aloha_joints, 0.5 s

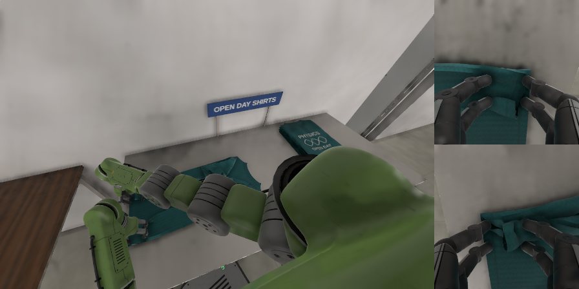R joints -31 65 -3 17 152 95 -73, 604 116 819, 0 0 -100, -26 -97 0, 44, tips 18 -30 147, 18 31 146, -18 30 147, -18 -30 147. L joints -7 -16 39 90 119 149 21, 429 156 819, 0 0 -100, 26 97 0, 43, tips 18 30 147, 18 -29 146, -18 -29 146, -18 30 147. Torso joints 696. Base. Head -34 46. Camera 99 -45 1547, 57 -39 -72, -57 -82 0
[-0.118, -0.276, 0.688, 1.562, 2.084, 2.593, 0.369, 0.34, 0.018, 0.030, 0.147, 0.018, -0.029, 0.146, -0.018, -0.029, 0.146, -0.018, 0.030, 0.147, -0.540, 1.128, -0.048, 0.296, 2.644, 1.649, -1.267, 0.35, 0.018, -0.030, 0.147, 0.018, 0.031, 0.146, -0.018, 0.030, 0.147, -0.018, -0.030, 0.147, 0.696, 0.000, 0.000, 0.000, -0.601, 0.799]

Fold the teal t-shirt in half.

[-0.117, -0.265, 0.665, 1.561, 2.102, 2.571, 0.387, 0.36, 0.018, 0.031, 0.147, 0.018, -0.031, 0.147, -0.018, -0.031, 0.147, -0.018, 0.030, 0.147, -0.537, 1.212, -0.181, 0.311, 2.666, 1.607, -1.253, 0.35, 0.018, -0.029, 0.146, 0.018, 0.030, 0.146, -0.018, 0.030, 0.147, -0.018, -0.030, 0.147, 0.696, 0.000, 0.000, 0.000, -0.601, 0.800]
